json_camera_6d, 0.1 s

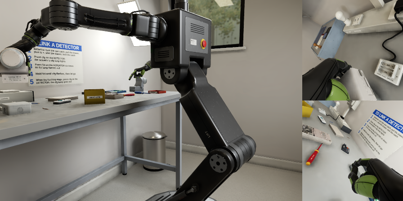R -106 -146 1596, -26 97 2, -91 -23 -35, 0, tips 33 78 94, 28 110 122, 6 40 64, -10 37 59, -22 37 54. L -558 -114 872, 13 99 -8, 87 -7 48, 75, tips 15 -3 125, 22 -94 126, 5 -93 126, -12 -93 121, -28 -99 105. Base. Camera 988, -1 -99 -12
{"right": {"position": [-0.106, -0.146, 1.596], "rotation": [0.336, 0.110, -0.936, -0.906, -0.234, -0.353], "gripper": 0.000, "thumb": [0.033, 0.078, 0.094], "index": [0.028, 0.110, 0.122], "middle": [0.006, 0.040, 0.064], "ring": [-0.010, 0.037, 0.059], "little": [-0.022, 0.037, 0.054]}, "left": {"position": [-0.558, -0.114, 0.872], "rotation": [-0.472, 0.133, 0.872, 0.872, -0.072, 0.483], "gripper": 0.075, "thumb": [0.015, -0.003, 0.125], "index": [0.022, -0.094, 0.126], "middle": [0.005, -0.093, 0.126], "ring": [-0.012, -0.093, 0.121], "little": [-0.028, -0.099, 0.105]}, "base": [0.000, 0.000, 0.000]}

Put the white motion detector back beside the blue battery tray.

{"right": {"position": [-0.107, -0.144, 1.599], "rotation": [0.336, 0.107, -0.936, -0.906, -0.235, -0.352], "gripper": 0.000, "thumb": [0.033, 0.078, 0.094], "index": [0.029, 0.110, 0.122], "middle": [0.006, 0.040, 0.064], "ring": [-0.010, 0.037, 0.059], "little": [-0.022, 0.037, 0.054]}, "left": {"position": [-0.559, -0.115, 0.875], "rotation": [-0.471, 0.141, 0.871, 0.873, -0.070, 0.483], "gripper": 0.061, "thumb": [0.016, -0.046, 0.118], "index": [0.021, -0.074, 0.127], "middle": [0.005, -0.079, 0.125], "ring": [-0.012, -0.086, 0.122], "little": [-0.028, -0.097, 0.106]}, "base": [0.016, -0.008, -0.061]}
